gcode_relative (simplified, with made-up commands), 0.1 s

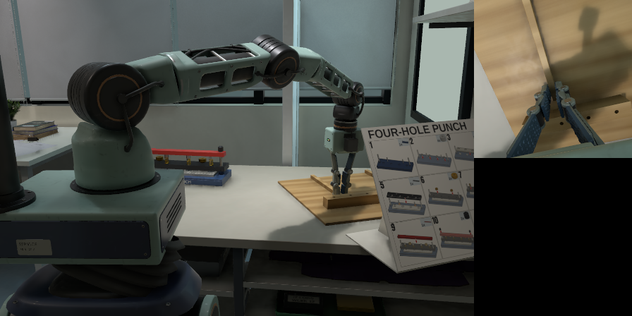R 539 -474 31, 3 3 -100, 28 -96 -2, 12. Base. Camera -665 -251 439, 97 6 -25, 6 -100 -2

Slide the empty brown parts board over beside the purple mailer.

G91 G1 X0.0 Y-0.1 Z-1.0 A0.0 B0.0 C0.5 S0.2
